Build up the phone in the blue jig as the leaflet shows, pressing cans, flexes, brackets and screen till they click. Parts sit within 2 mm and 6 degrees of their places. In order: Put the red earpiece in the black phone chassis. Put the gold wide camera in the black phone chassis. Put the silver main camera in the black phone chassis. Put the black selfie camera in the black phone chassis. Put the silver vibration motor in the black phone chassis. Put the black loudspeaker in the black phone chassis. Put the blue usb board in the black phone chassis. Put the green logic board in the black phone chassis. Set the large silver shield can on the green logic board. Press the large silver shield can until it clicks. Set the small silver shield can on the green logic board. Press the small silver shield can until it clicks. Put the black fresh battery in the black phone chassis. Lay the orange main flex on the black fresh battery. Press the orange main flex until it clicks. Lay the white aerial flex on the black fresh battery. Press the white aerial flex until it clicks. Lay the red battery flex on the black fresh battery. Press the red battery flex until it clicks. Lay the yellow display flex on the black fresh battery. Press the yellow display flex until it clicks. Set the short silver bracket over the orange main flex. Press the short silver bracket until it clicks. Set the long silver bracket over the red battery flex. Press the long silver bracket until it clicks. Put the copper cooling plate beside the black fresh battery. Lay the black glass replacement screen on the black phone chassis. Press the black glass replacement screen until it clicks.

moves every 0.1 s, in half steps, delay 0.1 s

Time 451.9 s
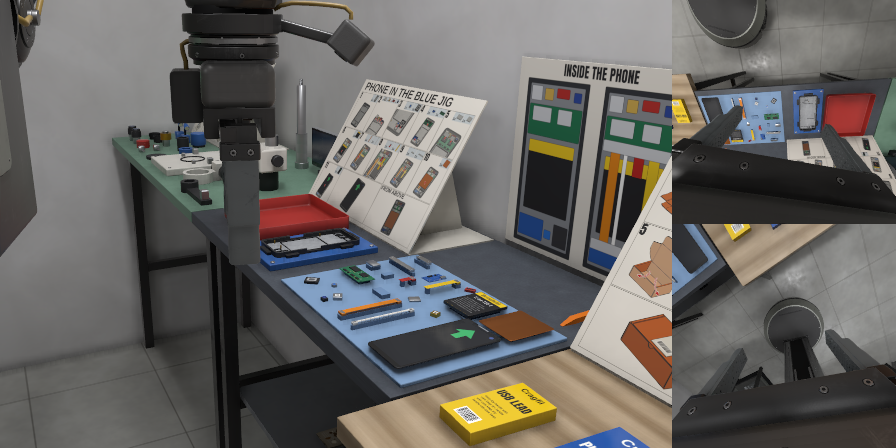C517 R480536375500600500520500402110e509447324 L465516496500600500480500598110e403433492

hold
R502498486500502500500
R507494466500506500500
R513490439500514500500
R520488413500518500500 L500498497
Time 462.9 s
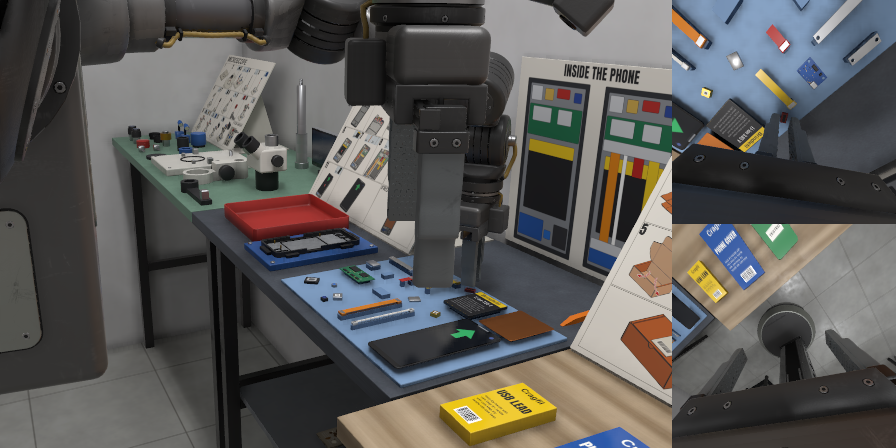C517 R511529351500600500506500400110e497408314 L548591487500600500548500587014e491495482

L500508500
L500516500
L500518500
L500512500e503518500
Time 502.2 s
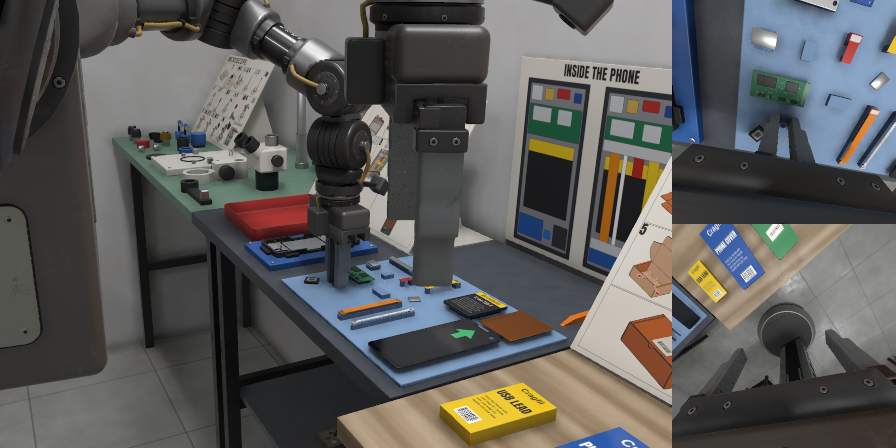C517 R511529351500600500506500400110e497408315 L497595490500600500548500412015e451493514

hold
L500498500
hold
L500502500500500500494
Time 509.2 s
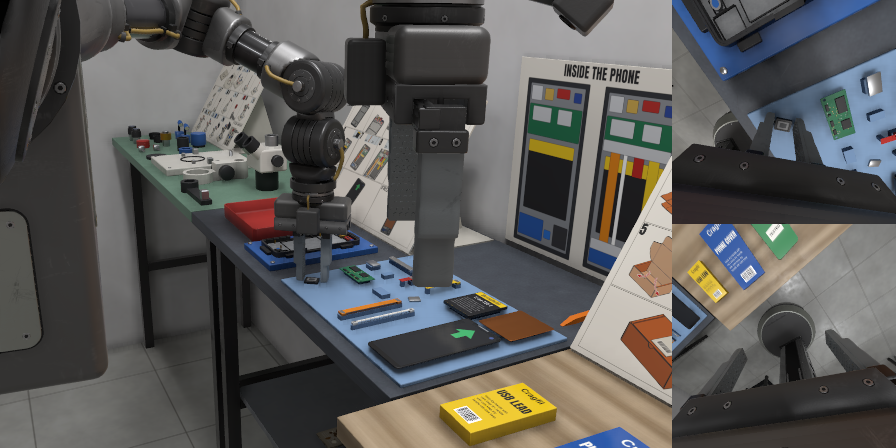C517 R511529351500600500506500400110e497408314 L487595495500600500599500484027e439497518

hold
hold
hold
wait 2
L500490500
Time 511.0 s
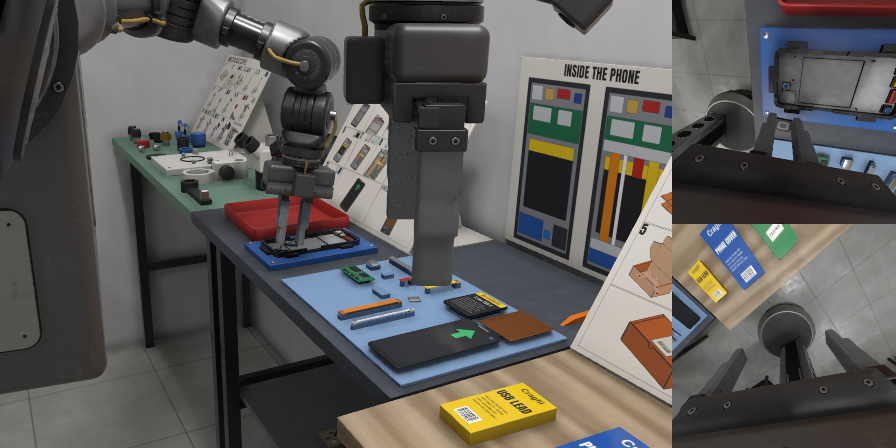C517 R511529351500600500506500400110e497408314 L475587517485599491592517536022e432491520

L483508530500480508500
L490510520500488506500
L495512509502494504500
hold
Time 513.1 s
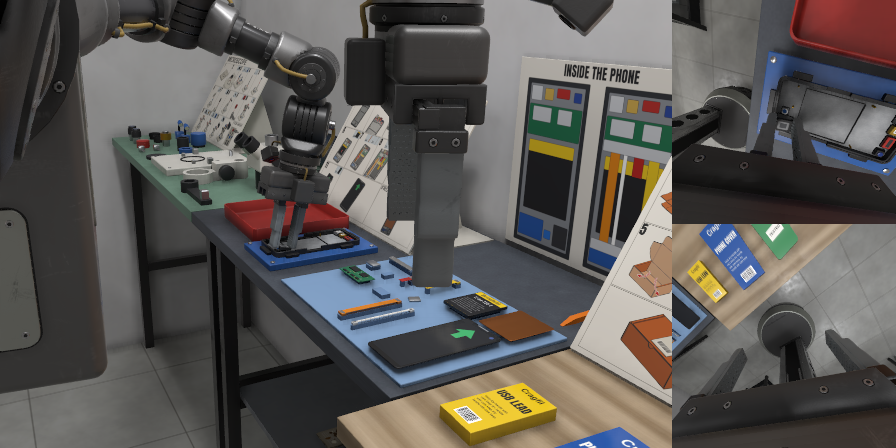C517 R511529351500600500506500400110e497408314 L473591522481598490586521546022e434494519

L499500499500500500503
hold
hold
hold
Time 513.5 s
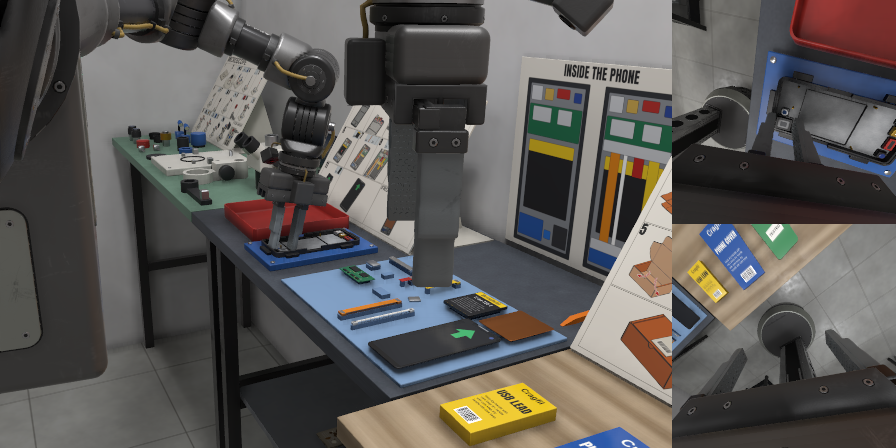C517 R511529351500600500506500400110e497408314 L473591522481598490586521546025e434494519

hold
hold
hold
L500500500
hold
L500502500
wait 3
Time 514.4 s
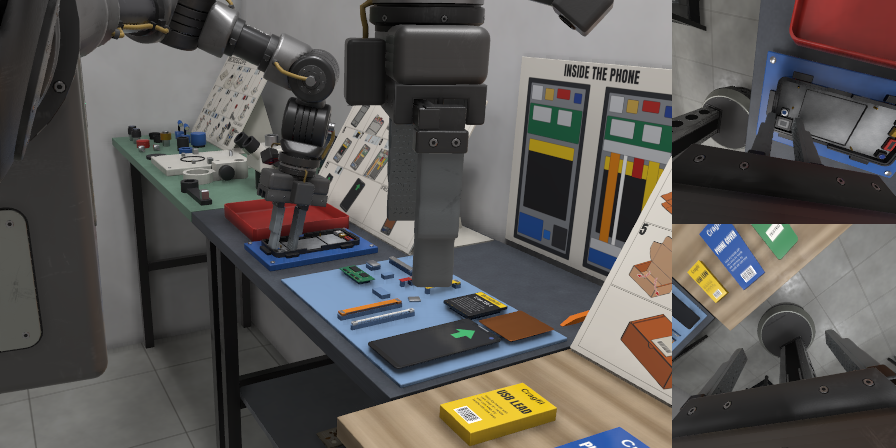C517 R511529351500600500506500400110e497408314 L473592522481598490586521546025e434494519

L504490498501496499500
L510482495501492499503
L522482491504484498500
L538486486506474500500
L547490484508466500500
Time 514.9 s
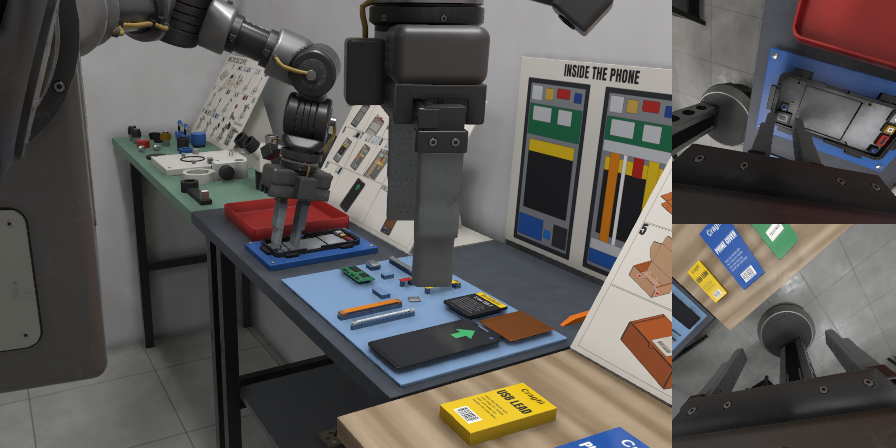C517 R511529351500600500506500400110e497408314 L476589521483598491583519553028e435493519

L552492482508464500500
L553494481508462500500e539496490
L553496481507462498500e542488487
L553496481507460498500e542484487
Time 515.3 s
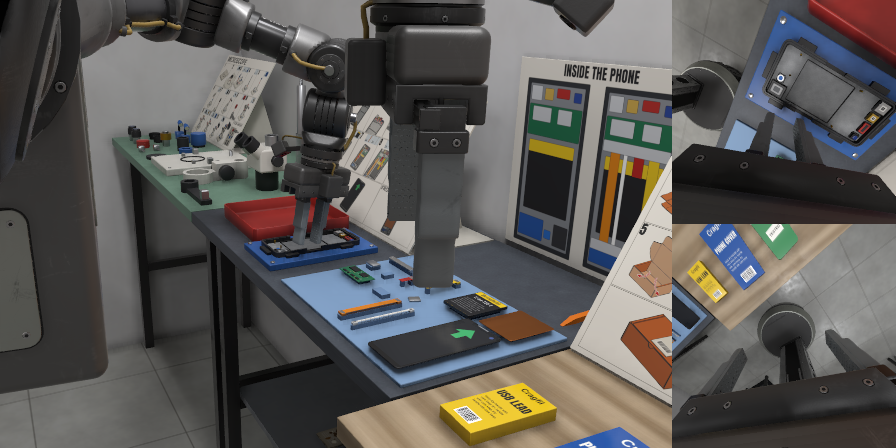C517 R511530351500600500506500400110e497408314 L486587517485599492566516574028e443492517

L553496481507462498500
L554498479508462497500
L553500481508462497500
L552498482507460498500
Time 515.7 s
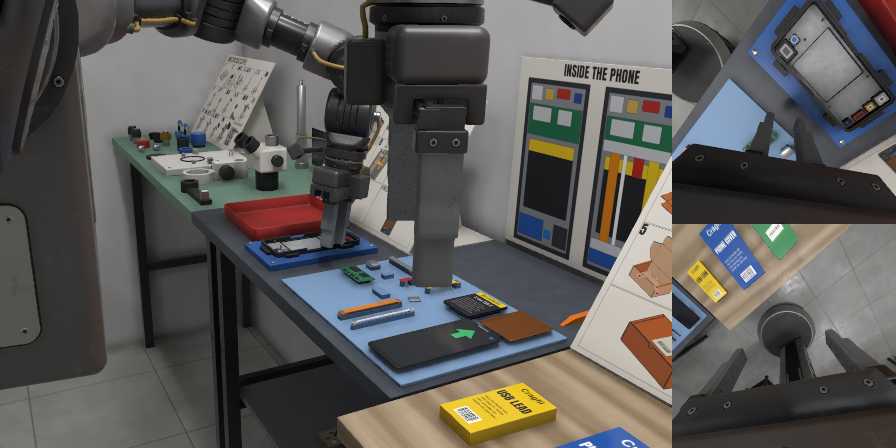C517 R511530351500600500506500400110e497408315 L497587513489599494544510589028e451492514

L553498481506460497500
L553500481506462497500
L556500481506462497500
L553502481506462497500e541498476
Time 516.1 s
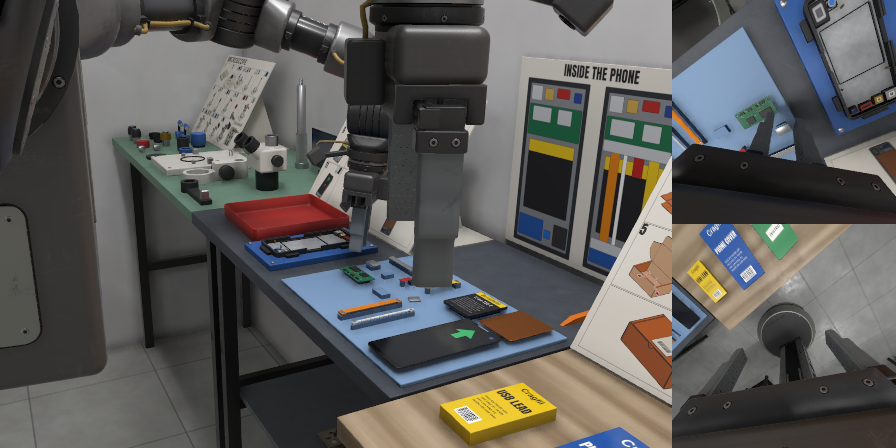C517 R511529351500600500506500400110e497408315 L508587509492600496518506598028e459494510

L553502481506462497500e542492478
L552500482504462496500e537496477
L553500481504460496500
L553504481504460496500
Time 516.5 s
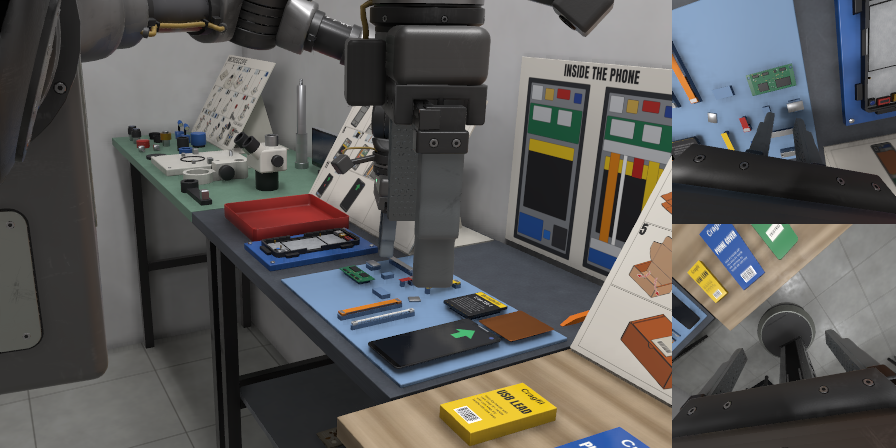C517 R511529351500600500506500400110e497408314 L519587506495600497490503599028e467493505

L553506481504462496500
L552508482504464496500
L549506482504466496500
L539508487503470497500
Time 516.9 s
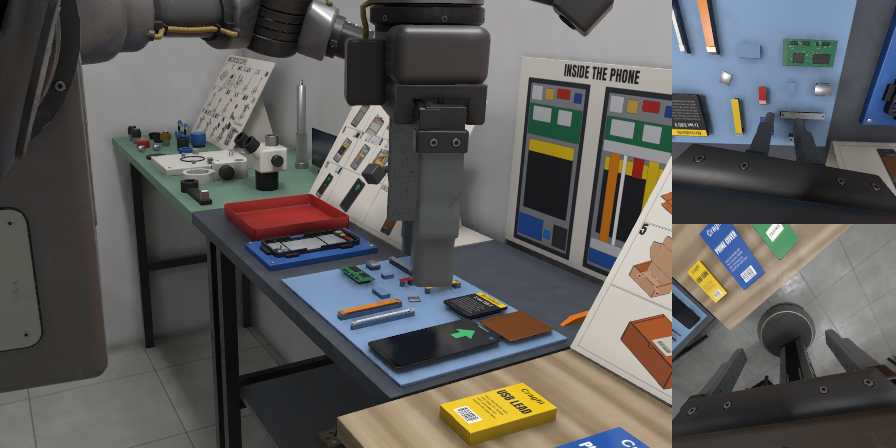C517 R511529351500600500506500400110e497408314 L529588502498600499464501593028e475497499

L532508489503476497500
L521512492501484499500
L510514495501492499500
L504510498
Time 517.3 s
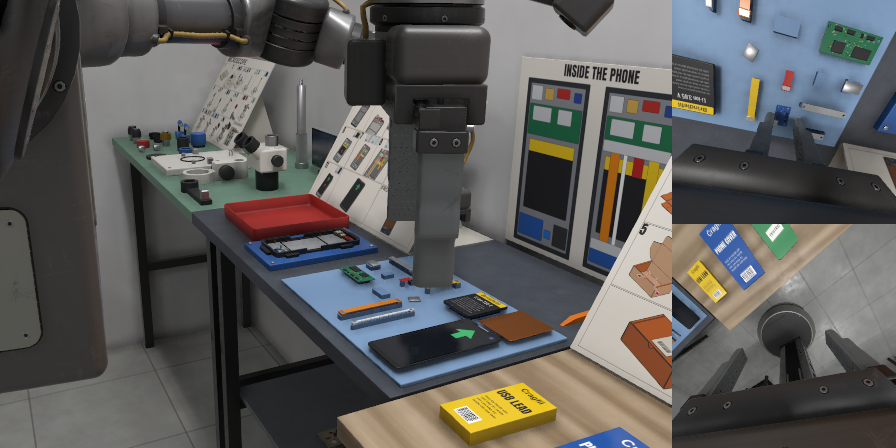C517 R511529351500600500506500400110e497408314 L535590500499600500451500587028e479499496

hold
hold
hold
L500506500
L500512500
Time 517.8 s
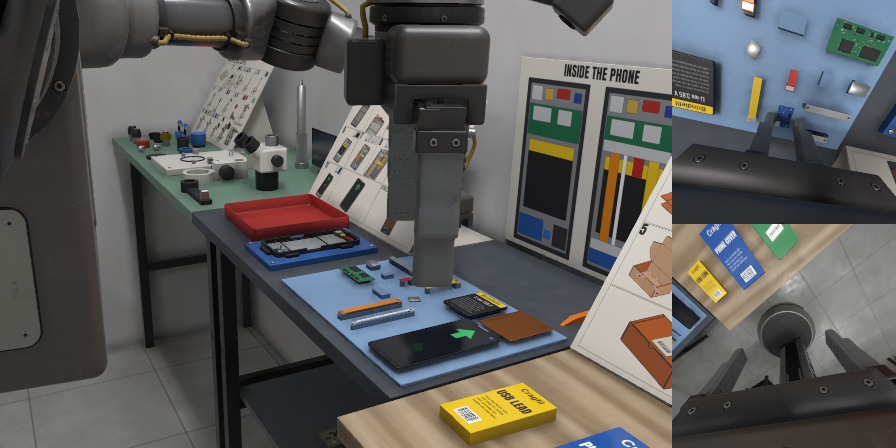C517 R511529351500600500506500400110e497408314 L536591499500600500450500587028e479500496

L500518500
L500516500
L500514500
hold
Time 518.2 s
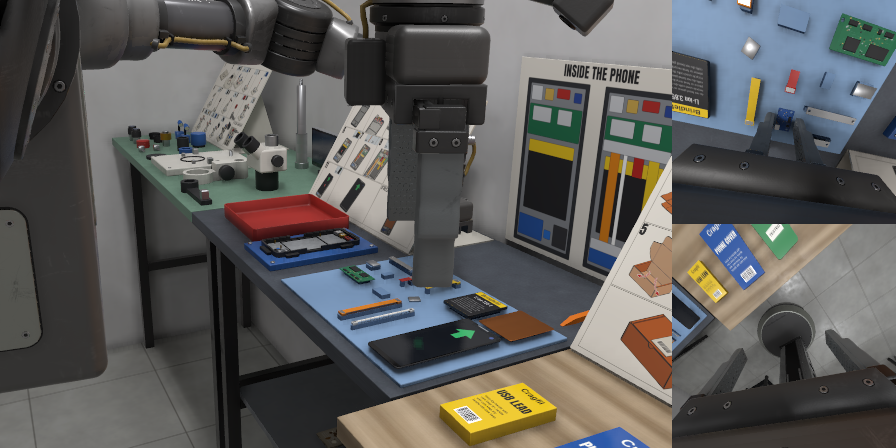C517 R511529351500600500506500400110e497408314 L536595500500600500450500587028e480502495

L500502500
hold
L500500500500500500492
hold
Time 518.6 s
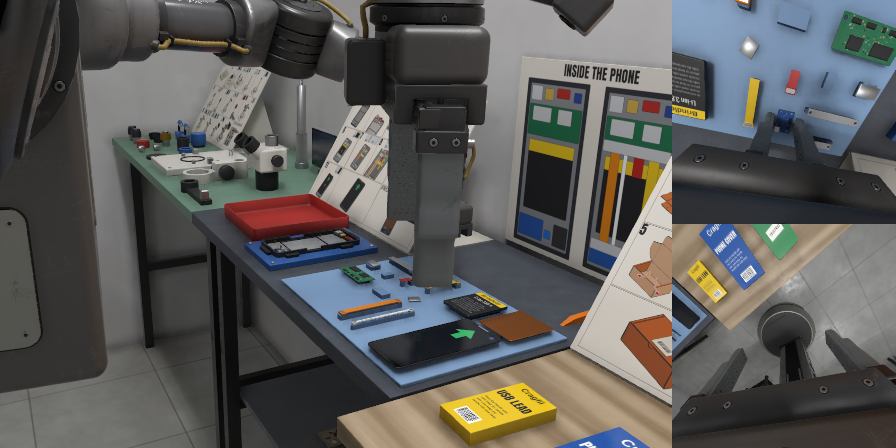C517 R511529351500600500506500400110e497408314 L536595500500600500450500587028e480502495

hold
hold
hold
hold
L500490500
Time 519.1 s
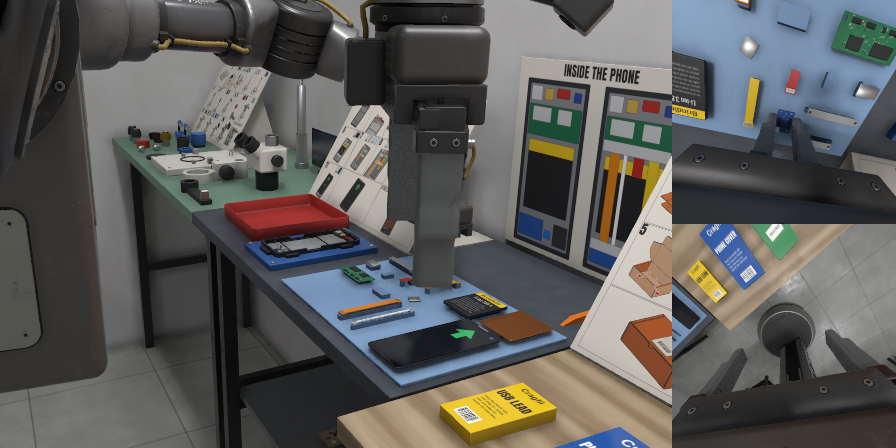C517 R511529351500600500506500400110e497408314 L536595500500600500450500587022e480502495

L499478501500502500500
L486468506499510501500
L469466513499520501500
L451472521497530503500
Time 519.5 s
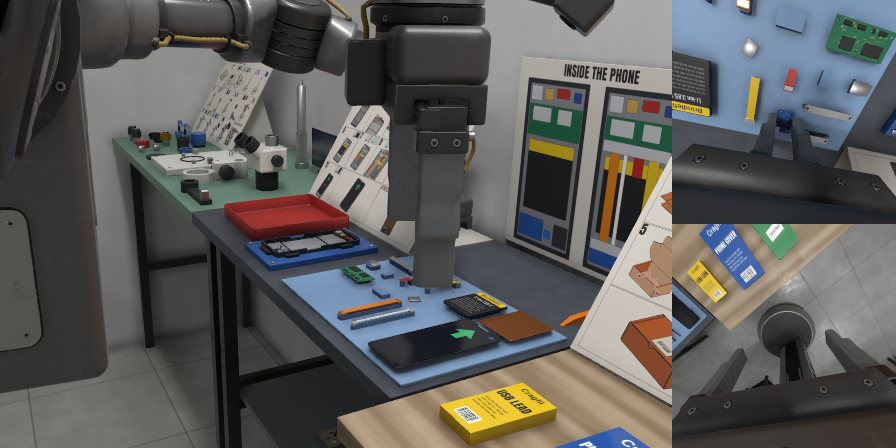C517 R511530351500600500506500400110e497408314 L534591500499600500454500589022e477499498

L444480525496536504500e460470534
L440488527496540504500
L442490525496542504500
L442492525496540504500
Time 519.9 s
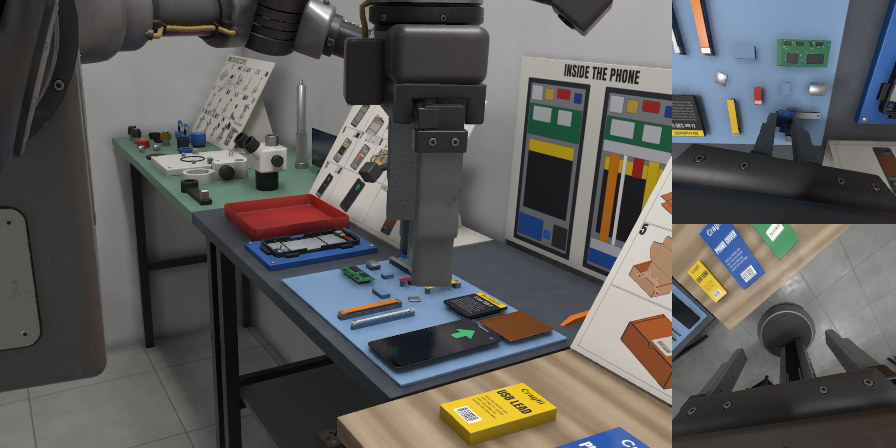C517 R511529351500600500506500400110e497408314 L523587505497600498478501598022e468494505

L442494525496540504500
L440494527494540503500
L440496527493540505500
L442496525493538505500
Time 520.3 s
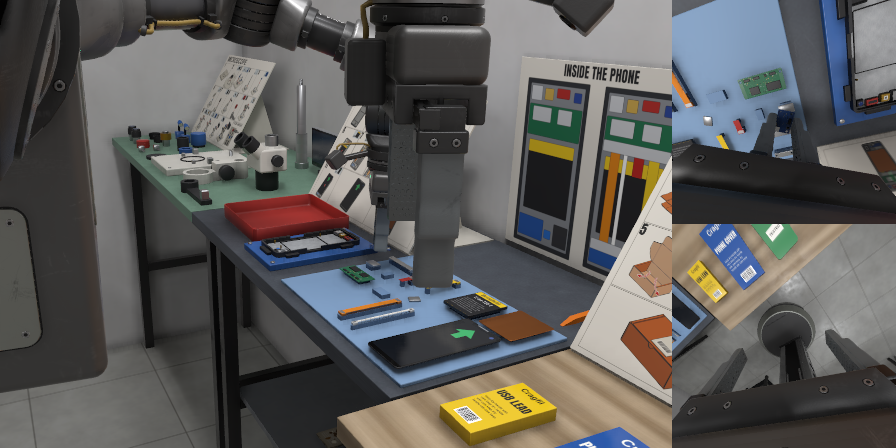C517 R511530351500600500506500400110e497408314 L511586511494600496507504600022e459491510

L442496525494538503500
L442498525494540503500
L442500525494540503500
L440500527493540502500e458488516
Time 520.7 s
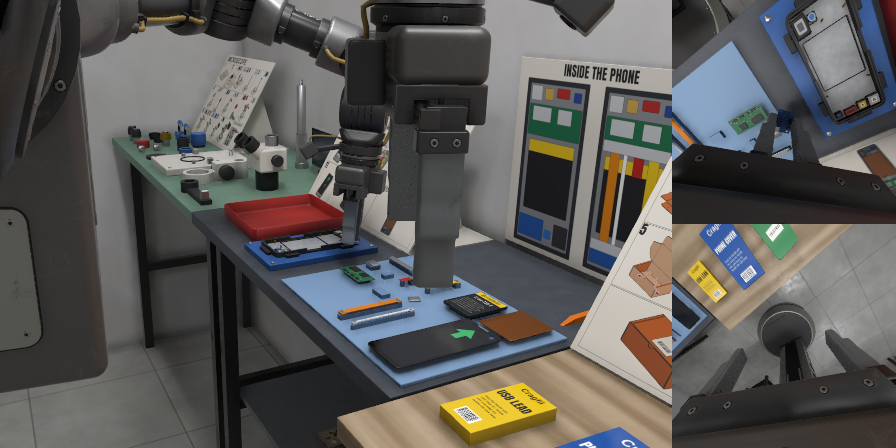C517 R511529351500600500506500400110e497408314 L499585516490599494534509594022e450490514

L440500527493540502500e460486514
L439500525492540503500
L443502524492538503500
L442504525492538503500
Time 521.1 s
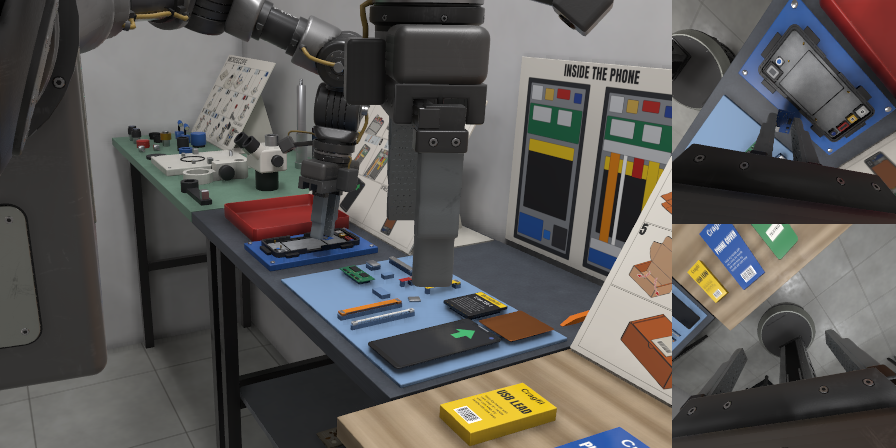C517 R511529351500600500506500400110e497408315 L487585521487599492558514580022e442488517

L442504525493540502500
L442504525492538500500
L446506524492536500500
L454508520493530502500
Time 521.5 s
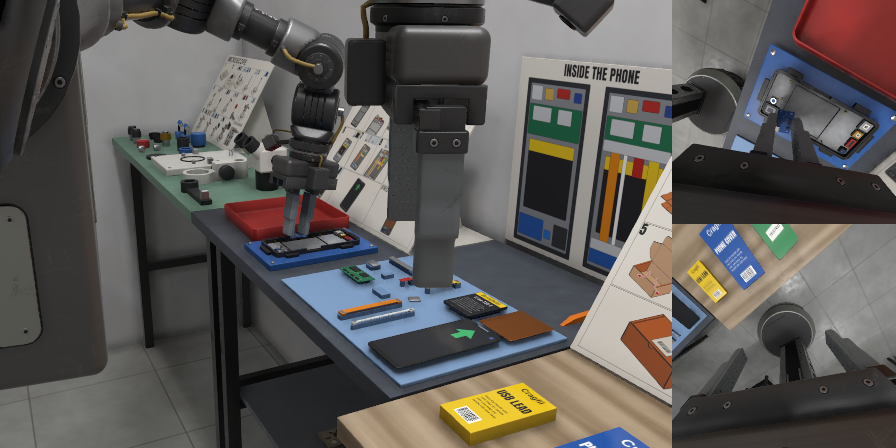C517 R511529351500600500506500400110e497408315 L475586526484598490577519561022e435488519

L464510516494524500500
L476512511497516500500
L489512506499508501500e490516505
L496508502500504500500e497516500
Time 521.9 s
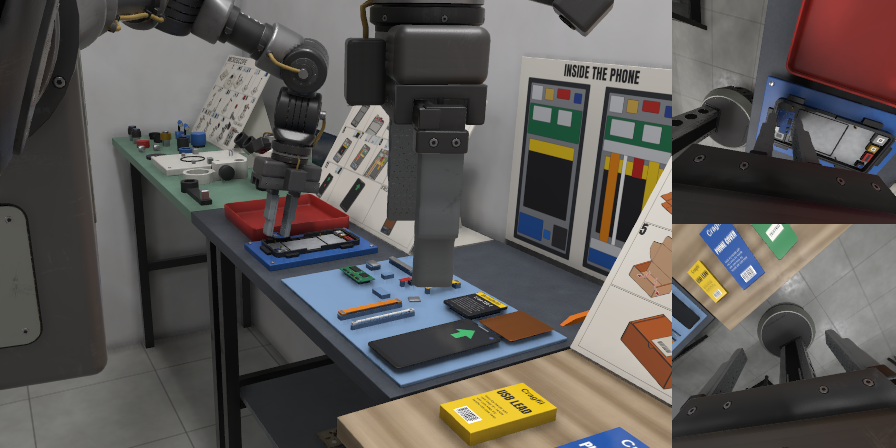C517 R511529351500600500506500400110e497408315 L469589529482598490586521548022e432490519

Le497508500
hold
hold
hold
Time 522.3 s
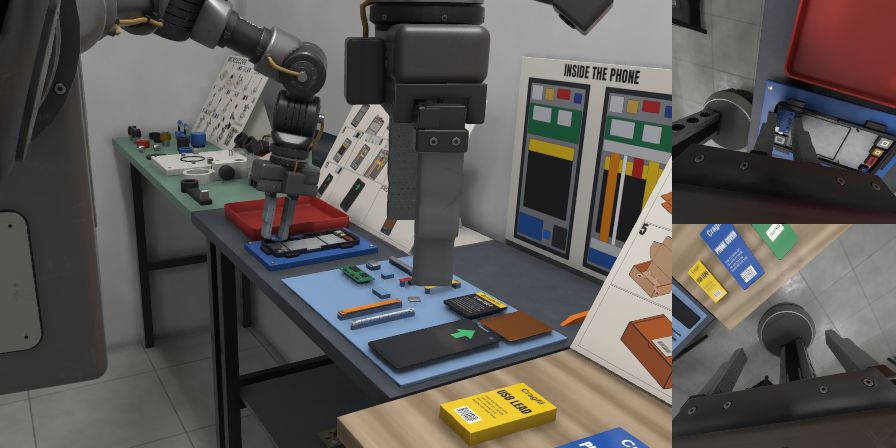C517 R511529351500600500506500400110e497408314 L468589529482598490586521547022e431490520

L500506500
L500512500
L501512499
L501508499
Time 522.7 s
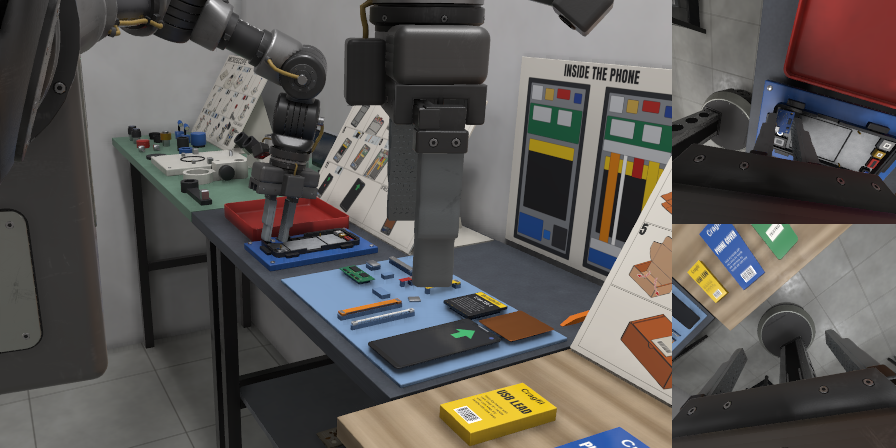C517 R511529351500600500506500400110e497408314 L469591529482598490586520547022e432491520

L500504500
L500502500500502500503
hold
L500500500500500500500
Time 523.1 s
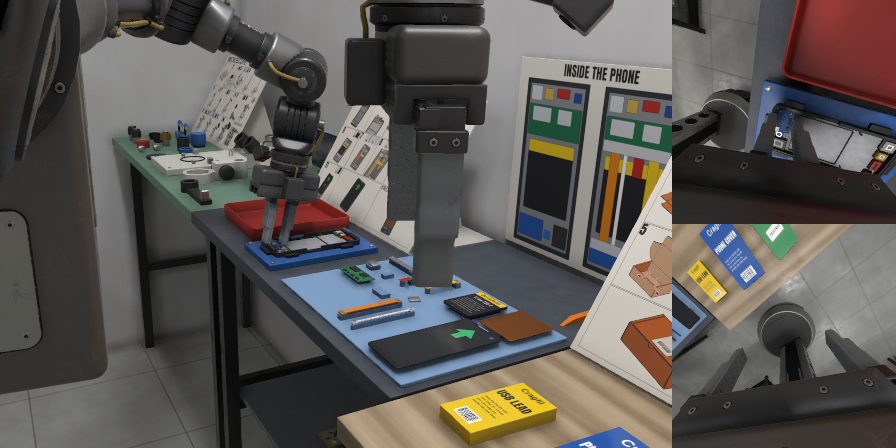C517 R511529351500600500506500400110e497408314 L469592529482598490586521546022e432492520

hold
hold
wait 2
L504488496
L511478488501500499510
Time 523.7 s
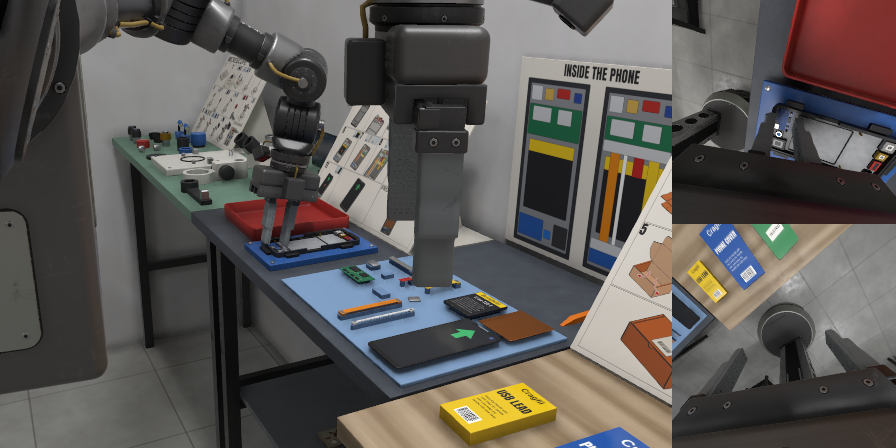C517 R511529351500600500506500400110e497408314 L469591529482598490586521546025e432491520

L531476472503500494500
L552482452504500493500
L574488437505500491500
L580492430507500490500e546490488
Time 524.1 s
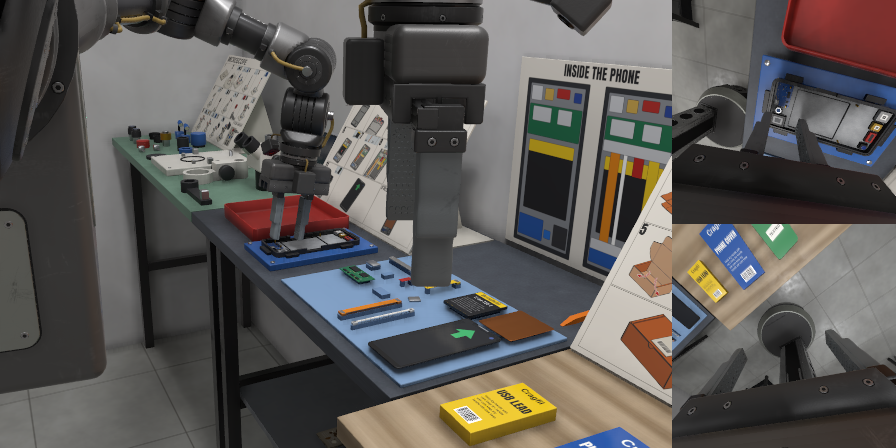C517 R510529351500600500506500400110e497408314 L478587521487599492587515547035e435490519

L585496426507500487500
L582500426507500487500
L578504430505500488500
L574508435505500488500
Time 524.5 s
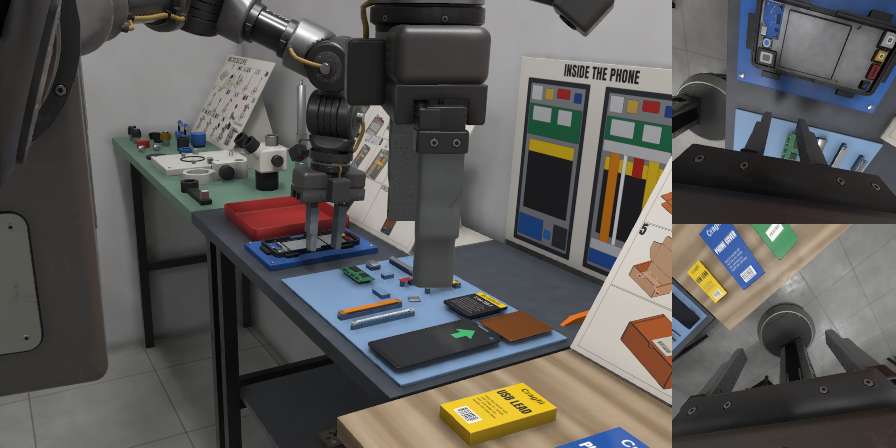C517 R511529351500600500506500400110e497408314 L495587506495600497588506547035e446489516

L561510445505500491500
L548514457504500493500
L529516475
L514516488
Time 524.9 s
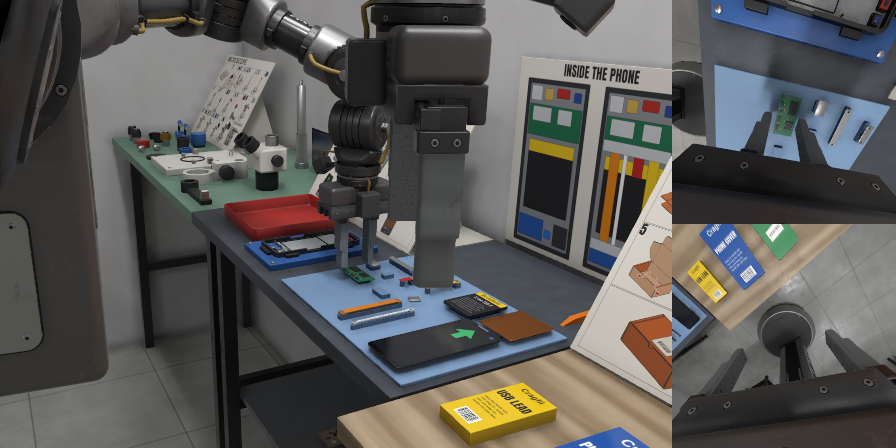C517 R511530351500600500506500400110e497408314 L505590497500600500588500547035e454491512

L504510496
L501504499
hold
hold
L500506500
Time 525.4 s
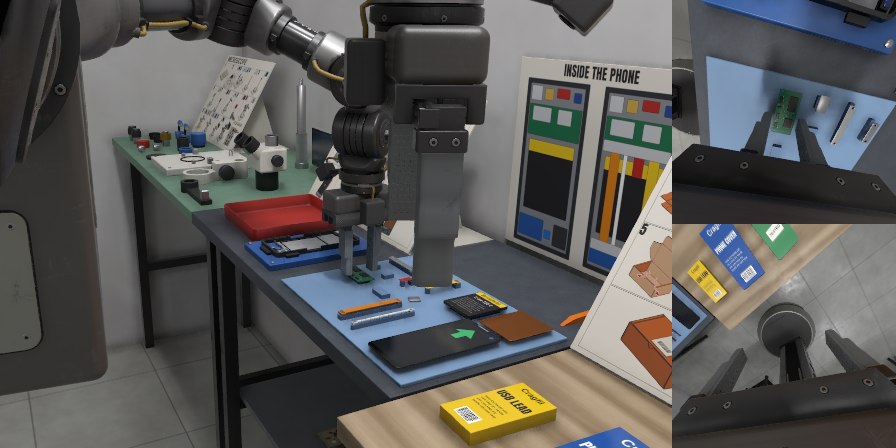C517 R511529351500600500506500400110e497408314 L506591497500600500588500548035e455492512

L500512500e504502498
L500512500e503502500
L500508500e503498500
hold
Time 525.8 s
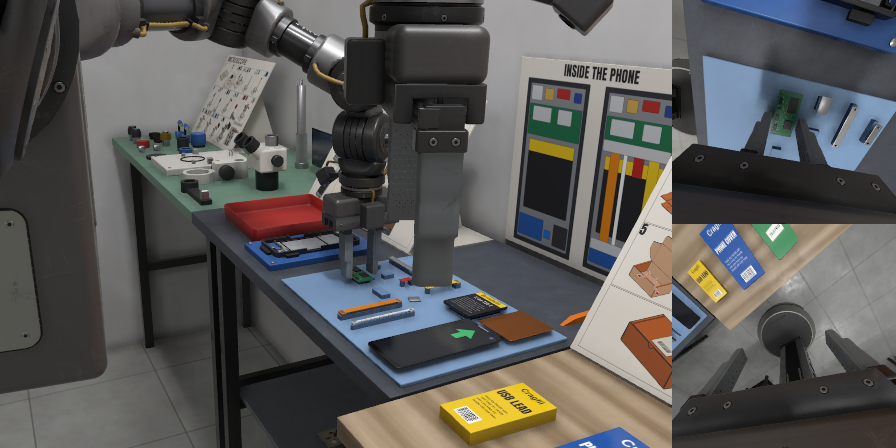C517 R511529351500600500506500400110e497408314 L506593497500600500588500548035e456493512

hold
hold
L500500500500500500493
hold
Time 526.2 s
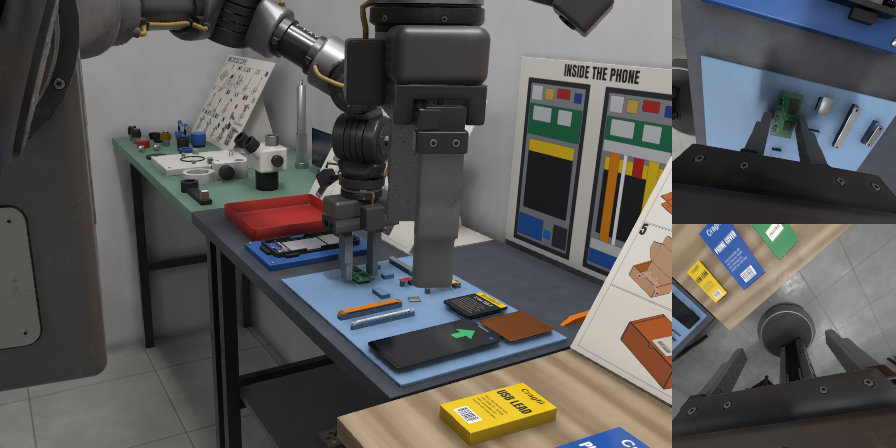C517 R511530351500600500506500400110e497408315 L506594497500600500588500548031e456493512

hold
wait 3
L500492500
L499482504
L494474522
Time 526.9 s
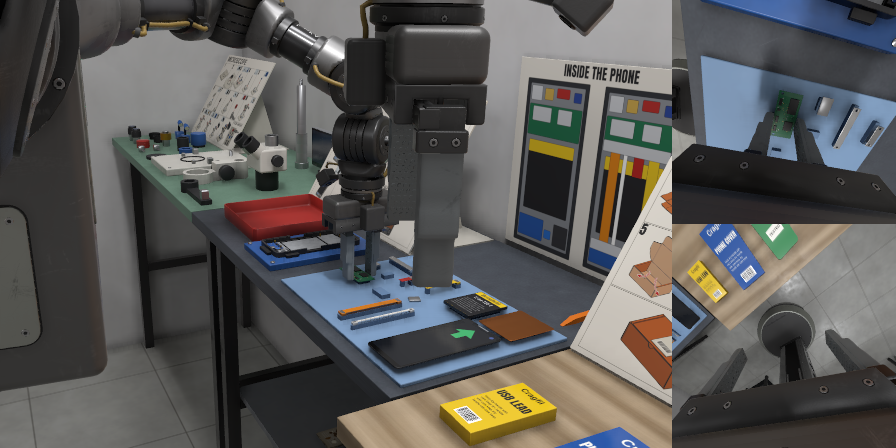C517 R511530351500600500506500400110e497408315 L506593497500600500588500548029e455492512

L488472543501500499500
L480476572503500497500
L474482590503500497500
L473490600501500496500
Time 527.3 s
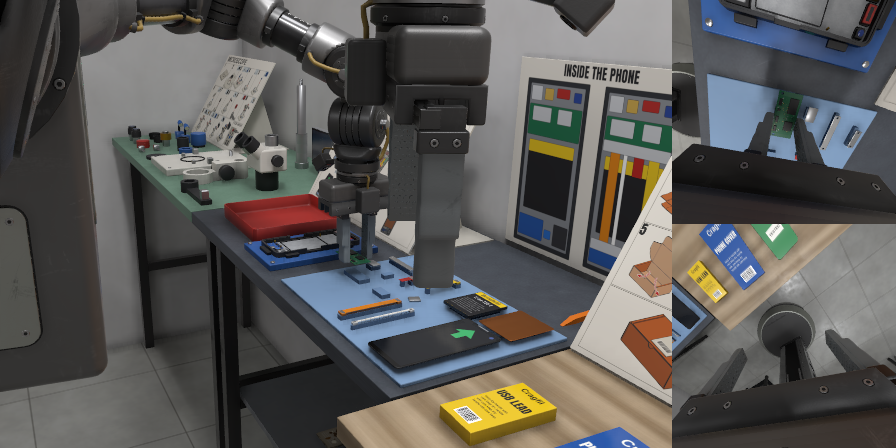C517 R511529351500600500506500400110e497408314 L503588507501600501588499547029e448489515

L473494600
L476500592503500497500
L478504583
L480510569504502498500
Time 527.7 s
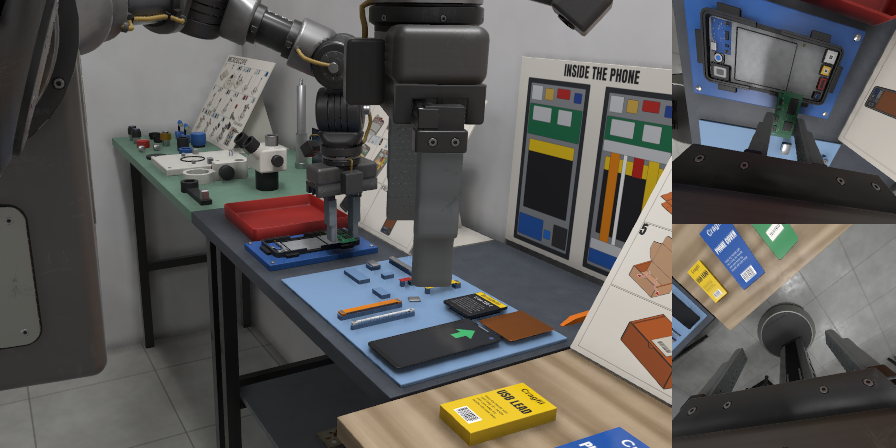C517 R511529351500600500506500400110e497408314 L498587527503600502588496547029e441490517

L487512553
L493512531501500499500
L496512516
L499508504
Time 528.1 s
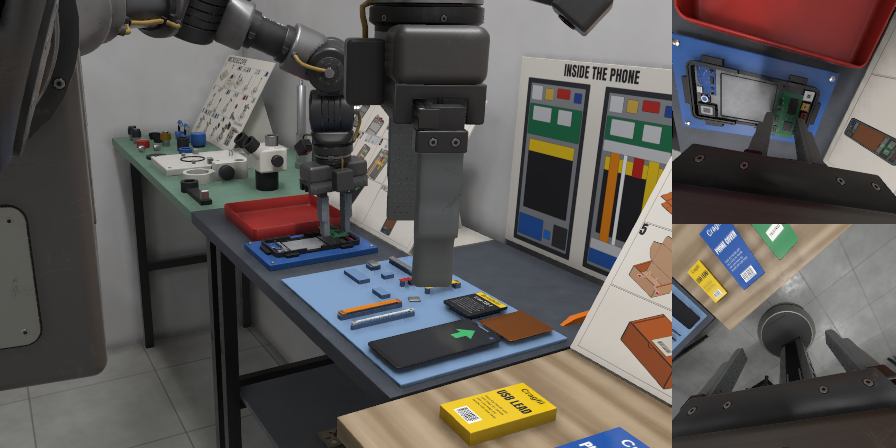C517 R511529351500600500506500400110e497408315 L495589536504600502588495547029e440492518

L499504501
hold
hold
hold
L500506500
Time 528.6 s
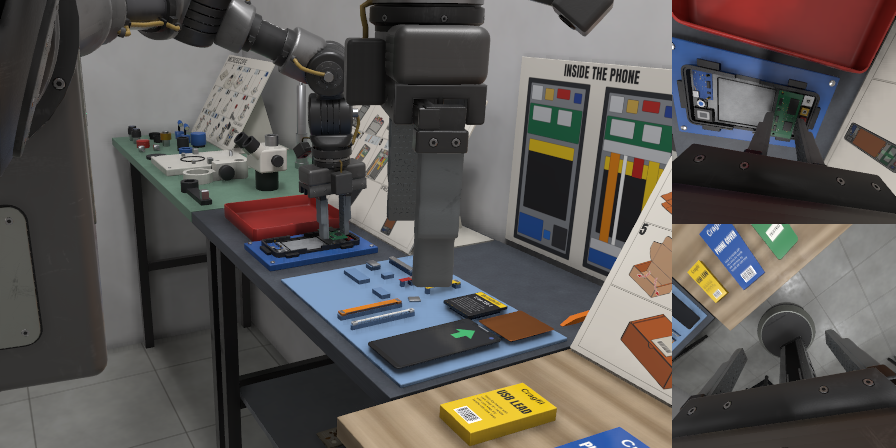C517 R511529351500600500506500400110e497408315 L495590537504600503588495547029e440493518

L500510500
L500512500
L501508499
hold
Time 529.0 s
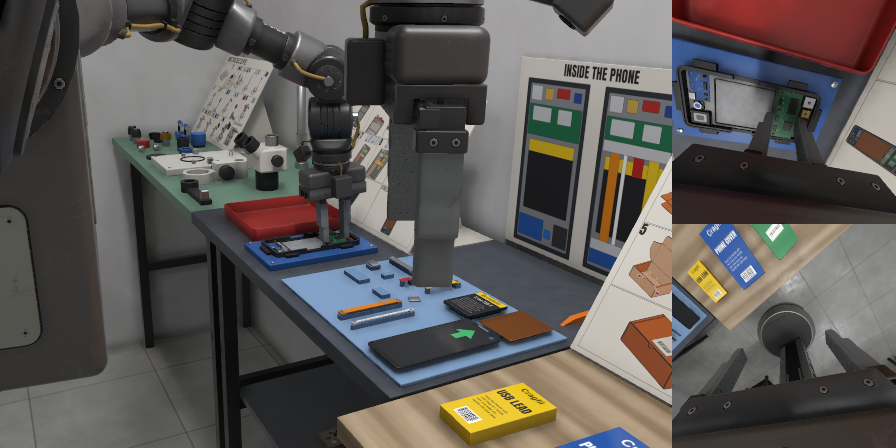C517 R511529351500600500506500400110e497408315 L495592537504600503588495547029e441494518

L499500499500500500503
hold
hold
L500500500
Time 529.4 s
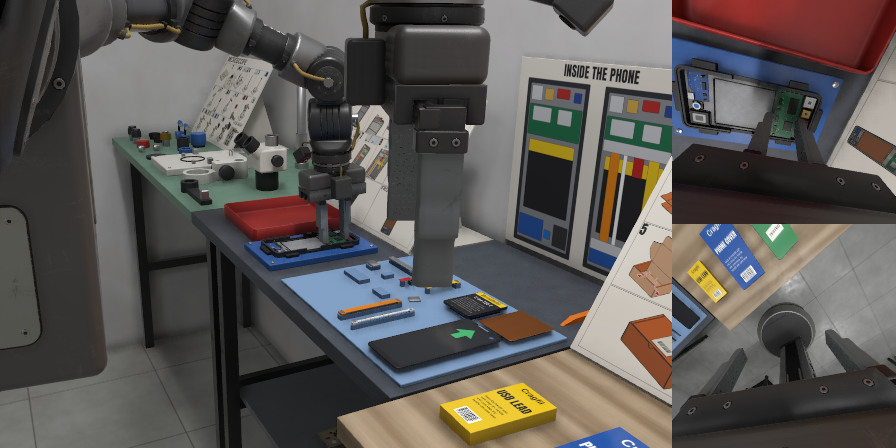C517 R511529351500600500506500400110e497408315 L495592537504600503588495547032e441494518

hold
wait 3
L501488499
L504480493500500500487
L516476474
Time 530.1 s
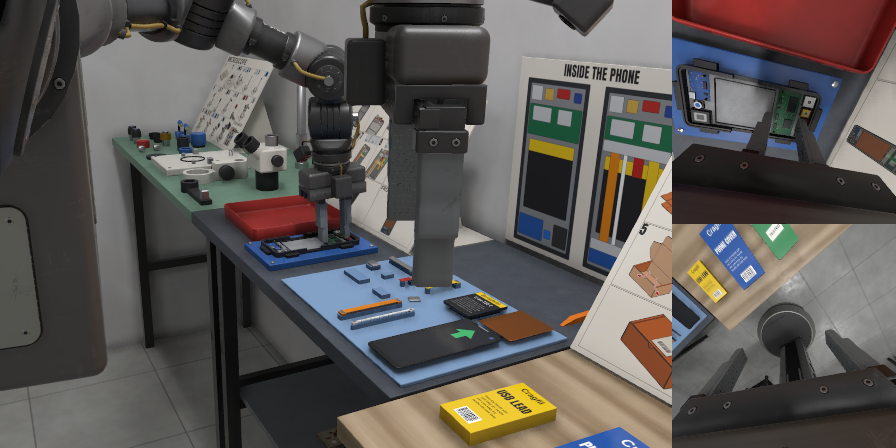C517 R511529351500600500506500400110e497408315 L495591536504600503588495547032e440493518

L529482451499500501500
L544488429497500503500
L550496419497500506500
L549500420
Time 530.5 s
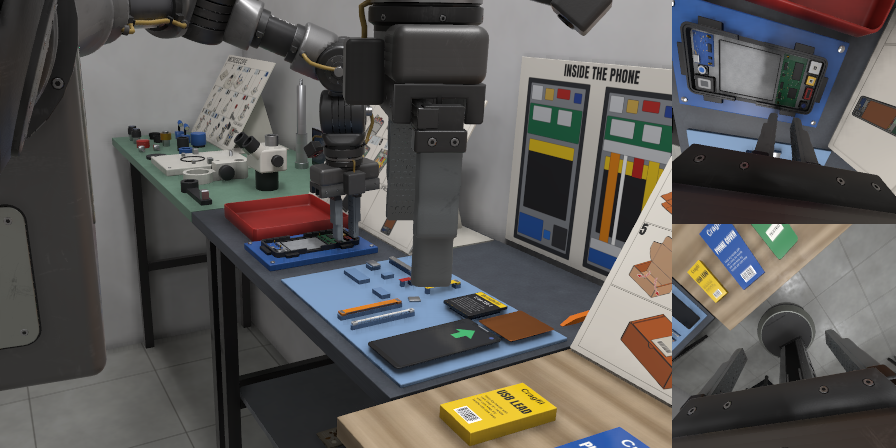C517 R511529351500600500506500400110e497408315 L503588524503600502588497547019e447492515

L544504429497500503500
L534508442497498503500
L526512454
L517514472499500501500
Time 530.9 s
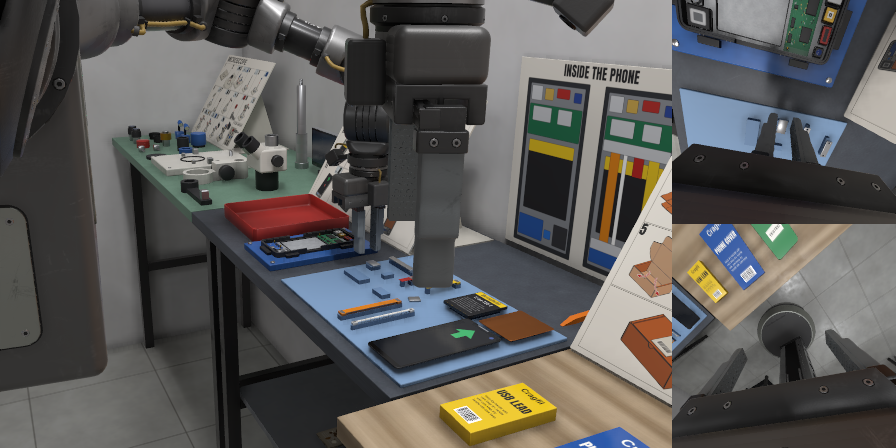C517 R511529351500600500506500400110e497408315 L510590511500600500588500548019e456493512

L509512487
L503508494
hold
L500500500
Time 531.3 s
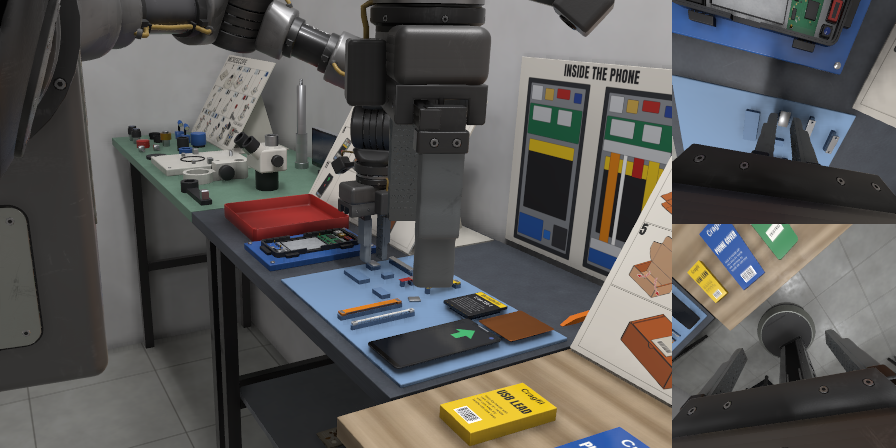C517 R511529351500600500506500400110e497408315 L512591509500600500588500548019e457495511

hold
hold
L500506500
L499510501
L499510501
